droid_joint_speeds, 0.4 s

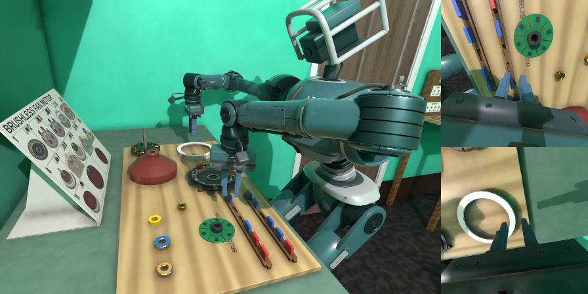R joints 98 74 -90 116 -84 95 -138, 387 -337 78, -1 1 -100, -1 -100 -1, 28. L joints 114 41 -110 117 -76 78 -42, 392 142 75, 1 0 -100, 92 -39 1, 20. Torso joints 267. Base. Camera 611 671 431, -31 -87 -38, -95 31 5

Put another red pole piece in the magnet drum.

[0.00, 0.00, 0.00, 0.00, 0.00, 0.00, 0.00, 0.74, 0.10, 0.74, -0.12, 0.17, -0.14, 0.19, 0.10, 0.82, 0.000, 0.000, 0.000, 0.000]
